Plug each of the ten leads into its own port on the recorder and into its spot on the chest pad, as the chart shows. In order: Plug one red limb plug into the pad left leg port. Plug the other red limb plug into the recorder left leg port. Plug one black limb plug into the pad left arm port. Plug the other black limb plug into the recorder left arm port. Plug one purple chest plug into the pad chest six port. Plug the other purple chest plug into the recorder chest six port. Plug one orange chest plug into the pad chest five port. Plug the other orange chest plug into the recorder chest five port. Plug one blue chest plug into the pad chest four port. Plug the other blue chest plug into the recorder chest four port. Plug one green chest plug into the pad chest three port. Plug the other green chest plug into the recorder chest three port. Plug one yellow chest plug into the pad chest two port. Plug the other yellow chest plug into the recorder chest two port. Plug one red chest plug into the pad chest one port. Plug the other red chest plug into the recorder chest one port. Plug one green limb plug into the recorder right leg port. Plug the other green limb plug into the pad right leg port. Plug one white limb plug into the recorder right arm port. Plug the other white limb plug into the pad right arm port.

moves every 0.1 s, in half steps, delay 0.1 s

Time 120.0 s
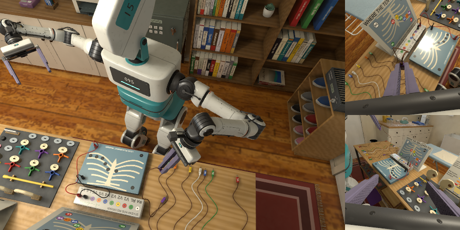C557 R344698428550544426417500444128e359711515 L492707324449582472452501588011e584695364

L399528541497520512500
L401526541497520512500
L401528541497520512500
L403528541497518510500
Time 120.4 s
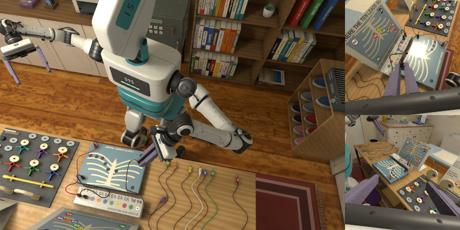C557 R344698428550544426417500444128e359711515 L470713332439576478466500594011e571706352

L405530543497518510500
L407534541497516510500
L411538539497512508500
L413544540500508506500
